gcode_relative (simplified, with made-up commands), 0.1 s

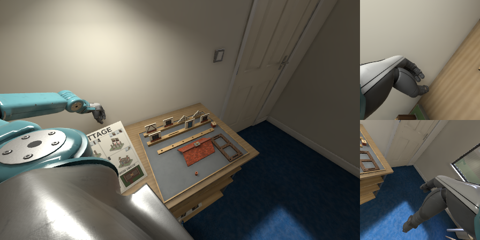R 429 -200 308, 0 0 -100, 100 0 0, 96, tips 15 -12 123, 21 106 124, 4 106 125. L 191 738 158, 3 0 -100, -57 -82 -2, 22, tips 15 -28 124, 21 -65 125, 4 -65 125. Base. Head 43 41. Camera 108 57 618, 55 51 -66, 68 -73 0

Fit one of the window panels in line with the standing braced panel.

T2 G91 G1 X19.8 Y-11.4 Z-0.8 A0.0 B0.0 C0.0 S22.5
